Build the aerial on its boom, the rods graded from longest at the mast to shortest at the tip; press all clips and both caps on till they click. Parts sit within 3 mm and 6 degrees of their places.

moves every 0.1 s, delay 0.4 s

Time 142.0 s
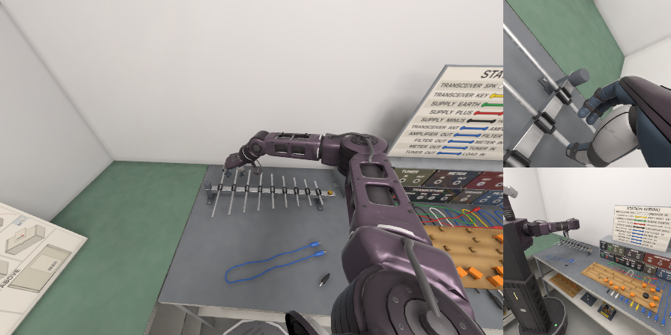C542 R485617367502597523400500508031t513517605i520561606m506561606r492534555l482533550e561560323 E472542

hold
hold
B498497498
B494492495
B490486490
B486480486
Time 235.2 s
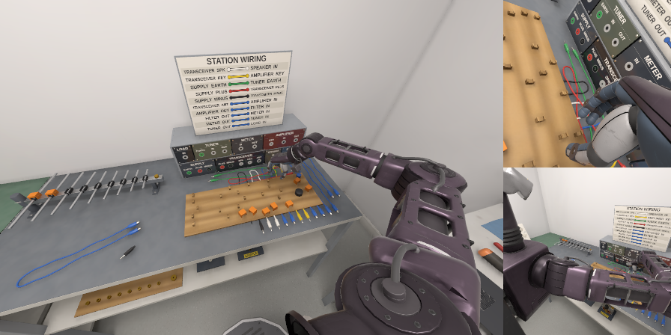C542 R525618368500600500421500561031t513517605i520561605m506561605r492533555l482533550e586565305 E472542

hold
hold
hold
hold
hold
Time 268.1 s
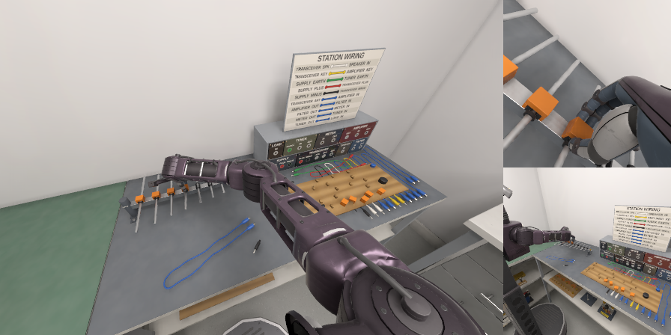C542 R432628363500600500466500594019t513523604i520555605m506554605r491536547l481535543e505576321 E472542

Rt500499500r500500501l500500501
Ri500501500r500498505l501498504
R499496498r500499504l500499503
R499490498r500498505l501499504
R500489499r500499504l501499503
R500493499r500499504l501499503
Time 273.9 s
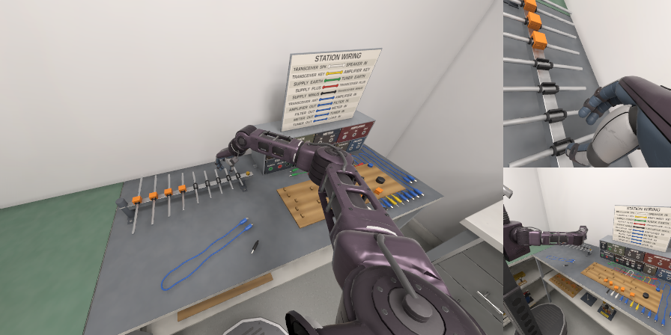C542 R474617376500600500412500547031t513517604i520561605m506561605r492534555l482533550e548570326 E472542

B486450453
R501499498 B485446449
B485444447
B485443447
B485444448
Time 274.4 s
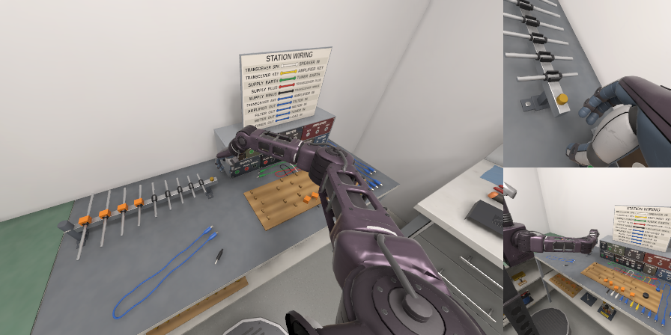C542 R474617375499600500412500547031t513517604i520561605m506561605r492534555l482533550e544570326 E472542

B485445449
B486448451
B487452455
B488457460
B490463466
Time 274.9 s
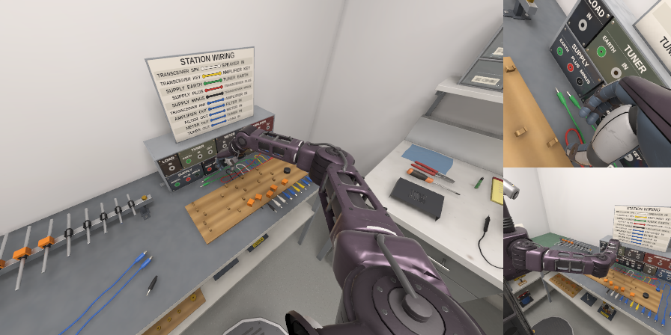C542 R474617375499600500412499547031t513517604i520561605m506561605r492534555l482533550e543570325 E472542

B493470472
B495478479
B497486488
hold
hold
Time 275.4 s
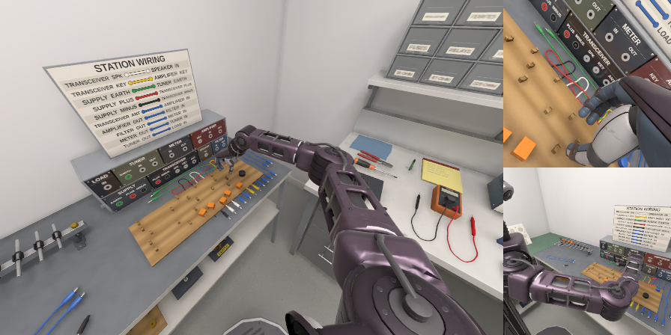C542 R473617375499600500412499547031t513517604i520561605m506561605r492534555l482533550e544570326 E472542

hold
hold
hold
R501510501
R499521502
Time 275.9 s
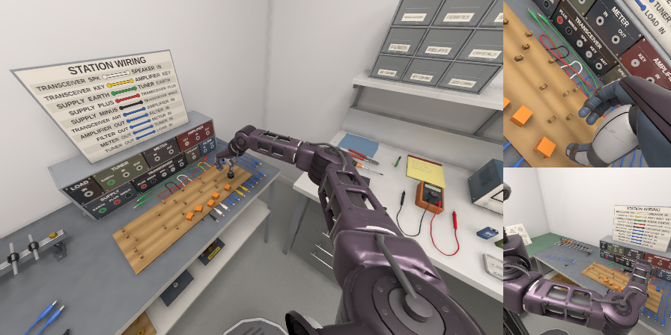C542 R473617375499600500412499547031t513517604i520561605m506561605r492534555l482533550e548570326 E472542

R498529501500499500500
R499531501
R500529500
R499523499
R500513499
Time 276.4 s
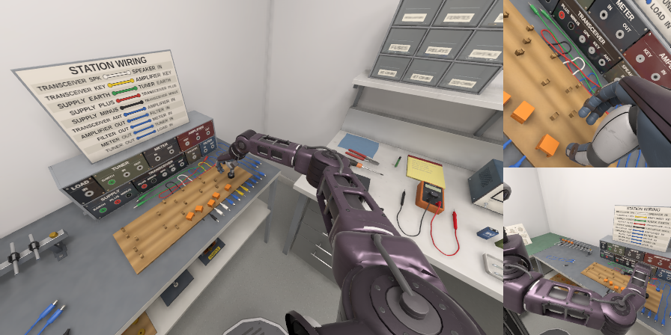C542 R473623376499600500412500547031t513517604i520561605m506561605r492534555l482533550e547572326 E472542

R499504499
hold
hold
hold
hold
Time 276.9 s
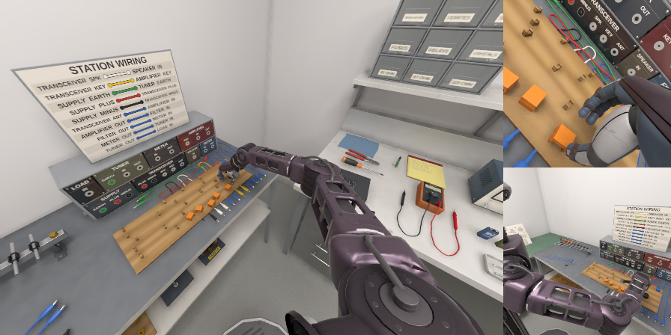C542 R473635377499600500411499546031t513517604i520561605m506561605r492534555l482533550e544579324 E472542

hold
R499498499
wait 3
R500506498
R499512498
R499514498
R499513498
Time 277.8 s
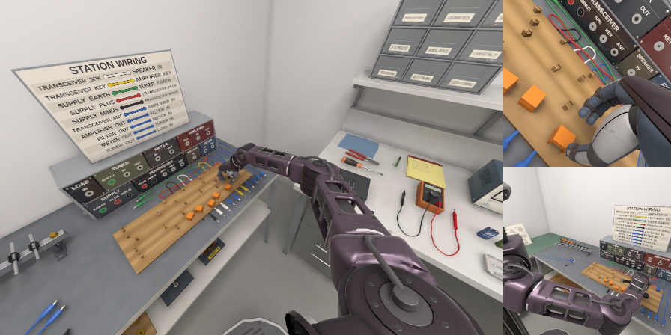C542 R473635377499600500411499546031t513517604i520561605m506561605r492534555l482533550e543579324 E472542

R500511499
R500508499t500505500i500496500m500495500
R500506499
R499504498t500505500i500496500m500494499
Rt500504500i500496500m500494499
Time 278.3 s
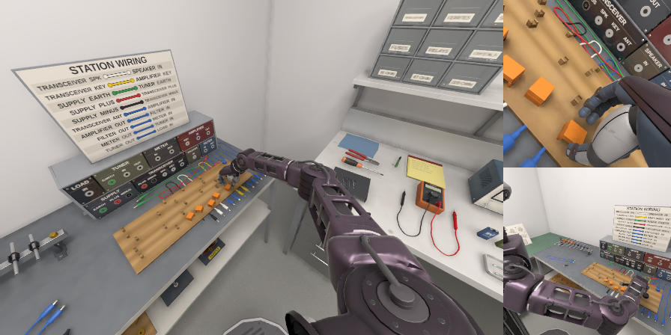C542 R473642376499600500411500546031t513517604i520561605m506561605r492534555l482533550e542582323 E472542

R500500499t500504500m500495500
Rt499499500i500496500m500501500
Ri500496500
Rt500505499i500499500m500497499
Rt501511497i500499499m499494498r500500498l500500498
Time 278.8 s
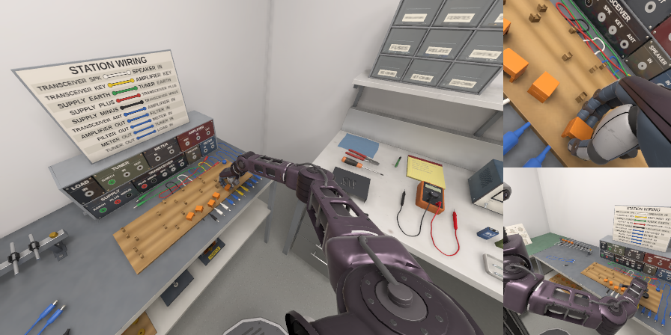C542 R473644377499600500411499546020t513523605i520556605m506554605r492534555l482533550e541584323 E472542

Rt501511497
Rt501510498i499497499r500500497l501500498
R500494499l501500498
R500486499t501508498r500500498
R498475498501501500500r500500498l500500498e507485505
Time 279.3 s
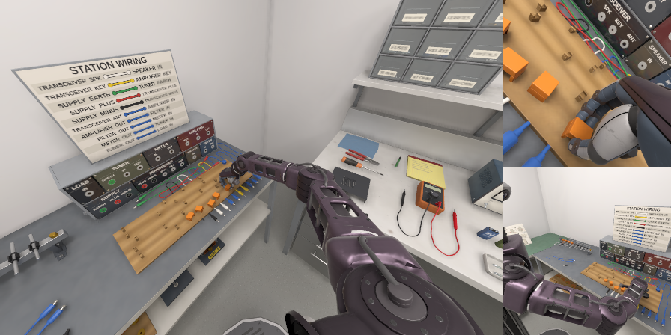C542 R473644377499600500411499546018t513523604i520555605m505554605r492534554l482533549e541584323 E472542

R496466498501502500500
R489461498500507500500t500508498r500500498l500500498
R476458497499516500500
R464464495500522500500r500500498l500501498
R458474493500526500500
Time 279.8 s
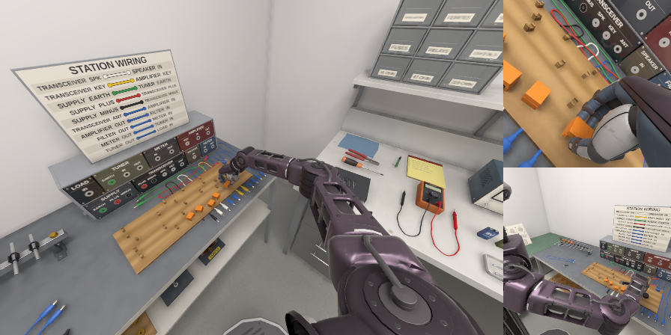C542 R473637377499600501412499547018t514524604i519555605m505554605r492534551l482533546e543580324 E472542

R459483493500526500500
R463489493500525500500t499508498r500501499l500501499
R468494492500521500500
R473497492500518500500
R478498493500514500500
